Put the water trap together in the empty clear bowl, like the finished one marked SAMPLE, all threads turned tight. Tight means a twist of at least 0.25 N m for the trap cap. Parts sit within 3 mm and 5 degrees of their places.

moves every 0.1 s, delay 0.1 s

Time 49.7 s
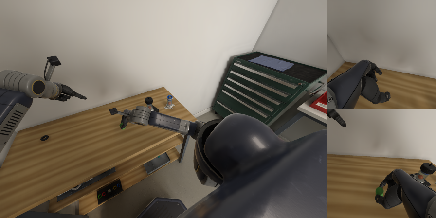C544 R445623346448585491481499598011t515528624i515564625m506545563r489543556l478542551e550612324 L396583358531582548586497449037t515489625i515418625m507457574r490460566l479461559e393570247 E459544

R546491523500513500500e526502487
R545492524500514499500e522500488
R544493526500514499500e519499488
R543494528500514500500e517499488
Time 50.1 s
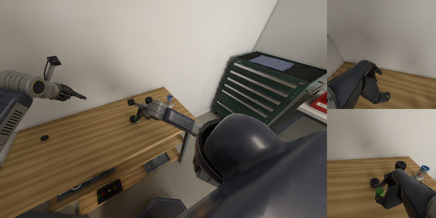C544 R466619357447585501501499600011t515528624i515564625m506545563r489543556l478542551e562613318 L396582358531582548586497449037t515489625i515418625m507457574r490460566l479461559e393569247 E459544

R541494530500514500500e514498491
R540495531500515499500e511497495
R539496532500515499500e510496497
R538497533500514500500e509496498
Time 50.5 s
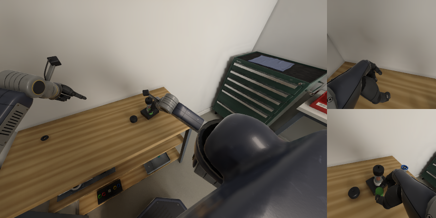C544 R484617371448585512522500597011t515528624i515564625m506545563r489543556l478542551e569613313 L396583359531582548586497449037t515489625i515418625m507457574r490460566l479461559e393570247 E459544

R538497534500514500500e507495499
R537497533501514500500e505495501
R536496532501514500500e504494504
R535496530500514500500e503493505
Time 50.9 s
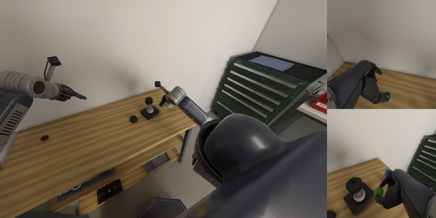C544 R501616386452585523542500591011t515528624i515564625m506545563r489543556l478542551e572611312 L396583358531582548586497449037t515489625i515418625m507457574r490460566l479461559e393570247 E459544

R529497525500511500500e502493505
R522498519501508499500e501495505
R514498511501506499500e500497504
R506498505
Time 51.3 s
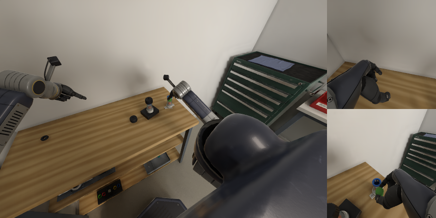C544 R514615398456585530557500582011t515528624i515564625m506545563r489543556l478542551e574608313 L396583358531582548586497449037t515489625i515418625m507457574r490460566l479461559e393570247 E459544

R502498501500501500500
hold
R500499498
hold
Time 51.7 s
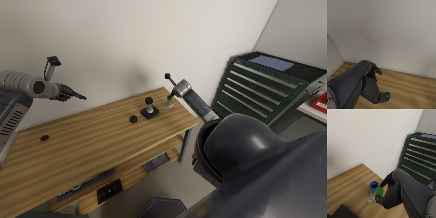C544 R516615400457585532559500581011t515528624i515564625m506545563r489543556l478542551e574608314 L396583358531582548586497449037t515489625i515418625m507457574r490460566l479461559e393570247 E459544

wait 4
R499499498
hold
hold
hold
R499499501
R499499504
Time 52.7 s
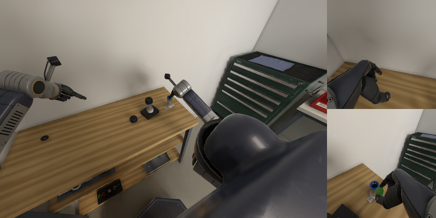C544 R516615400457585532559500581011t515528624i515564625m506545563r489543556l478542551e574608314 L396583358531582548586497449037t515489625i515418625m507457574r490460566l479461559e393570247 E459544

R498499511
R497500518
R496501522
R497501522
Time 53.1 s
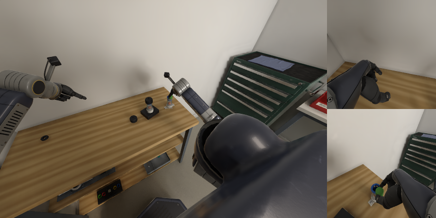C544 R515615405457585531559500581011t515528624i515564625m506545563r489543556l478542551e572606317 L396583358531582548586497449037t515489625i515418625m507457574r490460566l479461559e393570247 E459544

R498503514
R499506506e499499502
R500508501
R501507499
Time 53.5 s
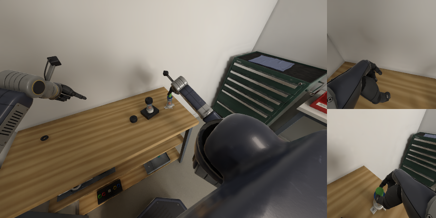C544 R514618412457585531559500581011t515528624i515564625m506545563r489543556l478542551e570605320 L396583358531582548586497449037t515489625i515418625m507457574r490460566l479461559e393570247 E459544

R500508498
R500509498
R500507498
R500504499
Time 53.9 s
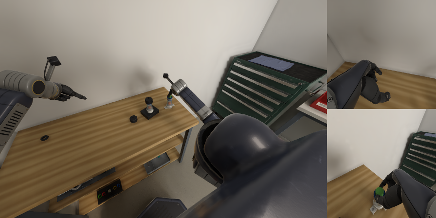C544 R514621412457585531559500581011t515528624i515564625m506545563r489543556l478542551e570606319 L396583358531582548586497449037t515489625i515418625m507457574r490460566l479461559e393570247 E459544

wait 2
R500499498
hold
Rt501510498i501490498
Rt500503499i500497499
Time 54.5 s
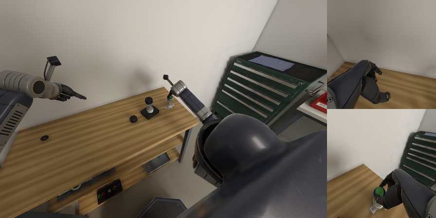C544 R514623412457585532559500581011t515528624i515564625m506545563r489543556l478542551e569607318 L396583358531582548586497449037t515489625i515418625m507457574r490460566l479461559e393570247 E459544

R500500499t500499500i500501500
Rt500498500i500502500
Rt500497500i500503500
R499496498t500496500i500504500
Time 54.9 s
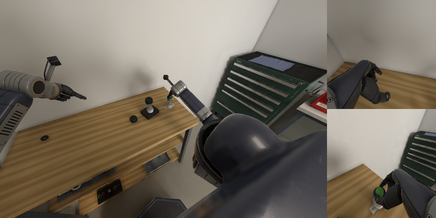C544 R514623412457585532559500581014t515526624i515566626m506545563r489543556l478542551e569607318 L396583358531582548586497449037t515489625i515418625m507457574r490460566l479461559e393570247 E459544

R499492498m500499504r500499502l500499501
R497484497500498499500t500490500i500510500m500500506r500498506l501498505
R493476495501495498500t500484500i500516500m500500506r500499505l500499503e503487509
R482471489502487496500m500500506r500499503l501499505e505483511
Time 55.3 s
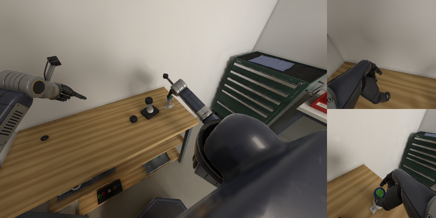C544 R513620412458585531558499581022t515521624i515572626m506544566r490542558l478541553e569606319 L396583358531582548586497449037t515489625i515418625m507457574r490460566l479461559e393570247 E459544

R473471484502478493500m500499505r500500502l500500503e505482511
R466471481503474491500m500500504l500500502e502479514
R464470480503473490500m500500502r500500502l500500502
R464474480503472490500r500500502
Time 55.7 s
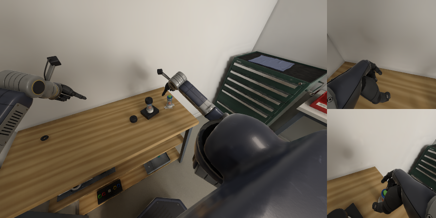C544 R502608406459588522533492594042t515508624i515585626m506543573r490541562l478540557e572598324 L396582358531582548586497449037t515489625i515418625m507457574r490460566l479461559e393570247 E459544

R463478480503472491500r500500502
R463485480502472491500r500500502
R463493480502472490500l501499501e490483514
R464503480503473491500e488488512
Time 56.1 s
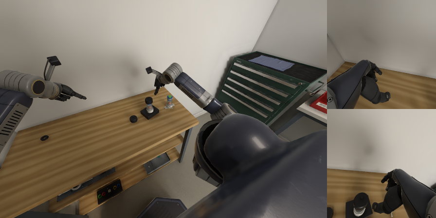C544 R487599397466594509489487599042t515507624i515586626m506544574r490541565l478540559e569590331 L396582358531582548586497449037t515489625i515418625m507457574r490460566l479461559e393569247 E459544

R464512479503473491500r500499501e485495510
R463521479503473491500e482500509
R464527480503473491500e480502508
R465533480503474491500e478505507
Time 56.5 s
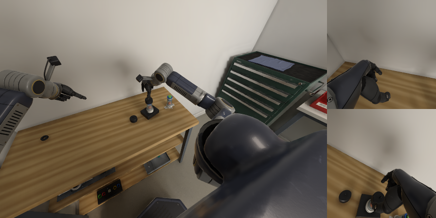C544 R471604389478598501448487585042t515507624i515586626m506544574r490540566l479539560e563586336 L396582358531582548586497449037t515489625i515418625m507457574r490460566l479461559e393569247 E459544

R467537481503475492500e477507506
R468537482502476492500e475506506
R470535482502478492500e473505506
R475529484502482494500e476504505
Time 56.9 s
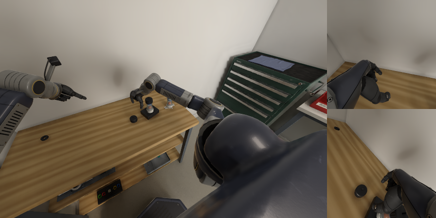C544 R457620381492600499419494558042t515507624i515586626m506544574r490540566l479539560e553588338 L396583358531582548586497449037t515489625i515418625m507457574r490460566l479461559e393570247 E459544

R481522488502486496500
R489512493502491497500
R495506495501496499500
R498501498500499500500
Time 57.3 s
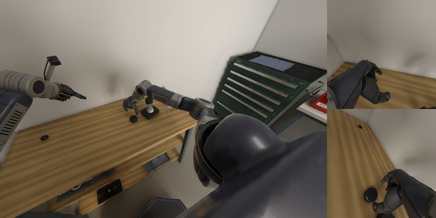C544 R448630376500600500408500539042t515507624i515586626m506544574r490540566l479539560e546589340 L396582358531582548586497449037t515489625i515418625m507457574r490460566l479461559e393569247 E459544

hold
R500499499
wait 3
Ri500501500m500500501
Rt500496501i502506501m499501512
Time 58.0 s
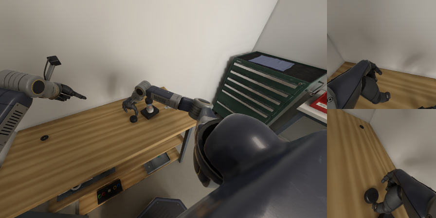C544 R448631376500600500408500538042t515507624i515586626m506544574r490540566l479539560e545590340 L396582358531582548586497449037t515489625i515418625m507457574r490460566l479461559e393569247 E459544

Rt500489501i505510501m498510532
Rt500484499i506516499m499538546
Rt501486498i506511499m501559537
Ri504508498m502544517
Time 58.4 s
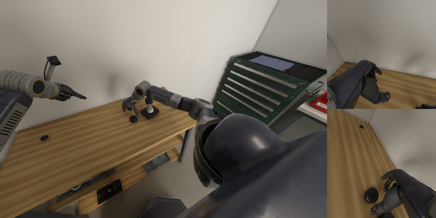C544 R448631376500600500408500538074t515494625i520601626m504566617r490540566l479539560e545590340 L396582358531582548586497449037t515489625i515418625m507457574r490460566l479461559e393569247 E459544

Rt500496499m502525502
Ri501503499m500511499
hold
R501500499t500508501i501492500m500489500
